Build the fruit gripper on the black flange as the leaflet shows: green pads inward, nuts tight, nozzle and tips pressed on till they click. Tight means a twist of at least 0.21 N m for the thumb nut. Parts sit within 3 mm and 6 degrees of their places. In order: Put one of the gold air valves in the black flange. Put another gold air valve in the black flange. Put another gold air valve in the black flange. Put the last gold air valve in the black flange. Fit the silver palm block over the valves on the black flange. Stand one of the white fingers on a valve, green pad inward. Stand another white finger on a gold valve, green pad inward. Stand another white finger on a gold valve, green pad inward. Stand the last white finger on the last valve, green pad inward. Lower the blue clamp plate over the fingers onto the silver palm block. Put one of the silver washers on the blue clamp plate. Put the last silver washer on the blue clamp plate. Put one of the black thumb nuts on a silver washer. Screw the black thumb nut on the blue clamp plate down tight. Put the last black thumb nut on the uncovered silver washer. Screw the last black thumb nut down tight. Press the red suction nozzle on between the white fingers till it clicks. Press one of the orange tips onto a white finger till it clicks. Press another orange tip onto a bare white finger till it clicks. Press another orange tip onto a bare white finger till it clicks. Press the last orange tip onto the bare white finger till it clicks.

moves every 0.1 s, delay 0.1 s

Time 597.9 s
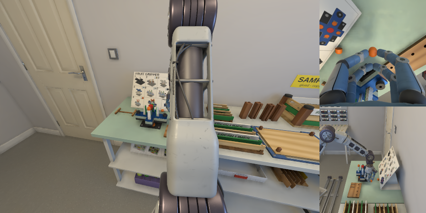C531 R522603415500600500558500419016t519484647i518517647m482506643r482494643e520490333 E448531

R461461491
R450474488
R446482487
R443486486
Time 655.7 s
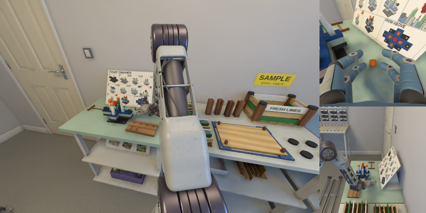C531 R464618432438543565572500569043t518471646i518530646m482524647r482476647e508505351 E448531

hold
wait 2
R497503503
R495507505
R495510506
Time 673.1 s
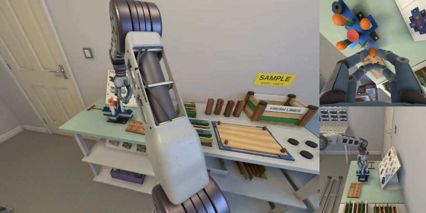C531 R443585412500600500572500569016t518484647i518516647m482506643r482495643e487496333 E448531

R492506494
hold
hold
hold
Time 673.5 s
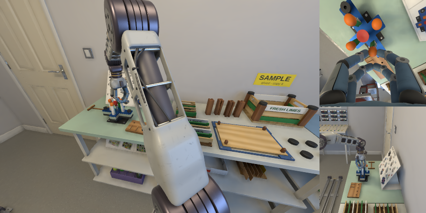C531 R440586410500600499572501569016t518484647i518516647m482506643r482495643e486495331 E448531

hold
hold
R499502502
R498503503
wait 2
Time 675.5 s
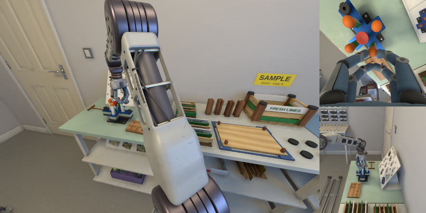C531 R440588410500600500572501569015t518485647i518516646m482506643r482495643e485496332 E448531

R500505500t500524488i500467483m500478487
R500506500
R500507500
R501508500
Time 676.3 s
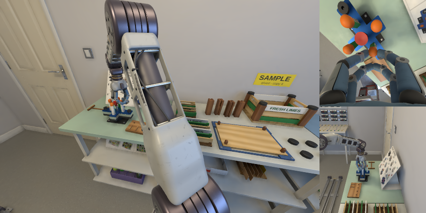C531 R440590411499600500572501569015t518485646i518516646m482506643r482496643e485497333 E448531

hold
R501506499
R501507499
R500507500
hold
Ri500466482r500522486
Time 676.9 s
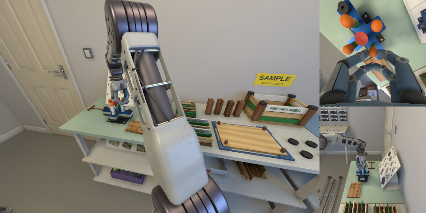C531 R439590411499600500572501569015t518486646i518516646m482506643r482496643e485496333 E448531

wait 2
R501503500t500524488m500477486r500523486
R501500500
R500499500
R500497500
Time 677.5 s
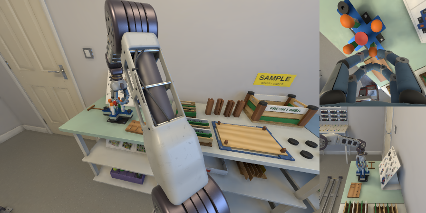C531 R440589410499600500572501569015t518485646i518516646m482506643r482496643e485496333 E448531

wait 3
R500499500
R500500500i500466482m500478487r500522487
hold
hold
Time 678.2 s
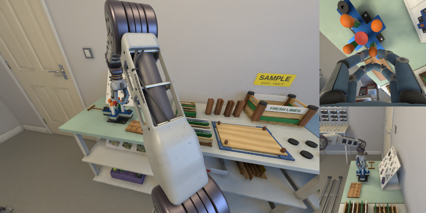C531 R440589410500600499572501569018t518483647i518517647m482507644r482494644e485497333 E448531

Rt500512495i500482493m500488494r500512494
Rt500499500i500499500m500499500r500501500
Ri500501500m500501500r500499500
hold
Rt500500499m500500499r500500499
Ri500500499m500501500r500500499
Rt500496499i500504499m500505500r500495500
Rt500491500i500509500m500512502r500487502
Rt500490500i500509500m500515502r500483503
Rt500495500i500505500m500513502
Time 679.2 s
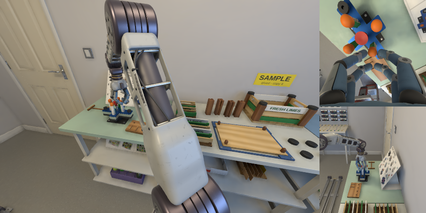C531 R440589410500600499572501569031t518477646i518524646m482515644r482486644e485497333 E448531

Rt500499500i500501500r500491501
Rm500504501r500496501
Rm500502501r500497501
hold
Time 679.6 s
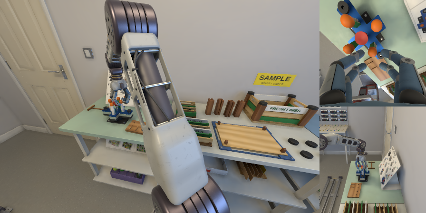C531 R440589410500600499572501569037t518474646i518526647m482526647r482474647e485497333 E448531

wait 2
R500495500
R500486500
R503473500
R510461499
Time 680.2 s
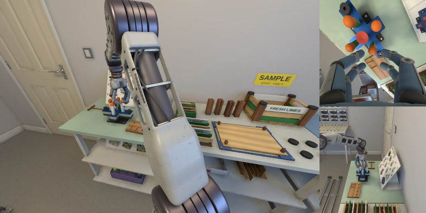C531 R440585410500600499572501569037t518474646i518526647m482526647r482474647e485496332 E448531

R524458498
R542464497
R555474497
R559478496
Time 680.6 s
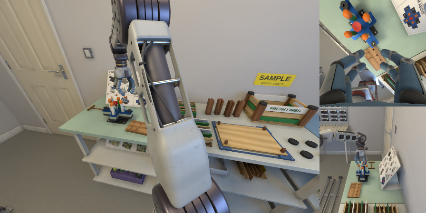C531 R455569410499600500572501569037t518474646i518526647m482526647r482474647e495489325 E448531

R553482496
R545485497
R533489498
R522493498
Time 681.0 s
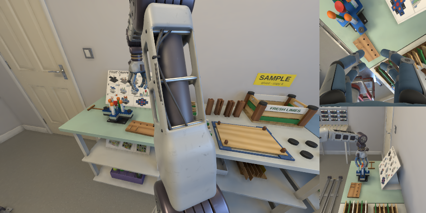C531 R473563409499600499573501569037t518474646i518526647m482526647r482474647e502485321 E448531

R512496499
hold
hold
hold
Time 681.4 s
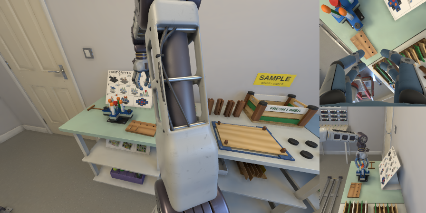C531 R477561408500600499572501569037t518474646i518526647m482526647r482474647e505483319 E448531

hold
hold
hold
hold
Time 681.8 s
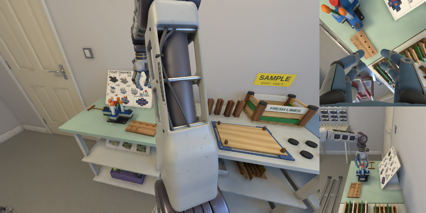C531 R477561408500600499572501569037t518474646i518526647m482526647r482474647e505484319 E448531

hold
hold
hold
hold
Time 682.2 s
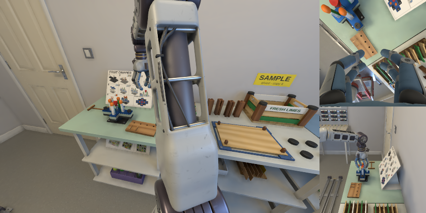C531 R477561408500600499572501569037t518474646i518526647m482526647r482474647e505484319 E448531

done
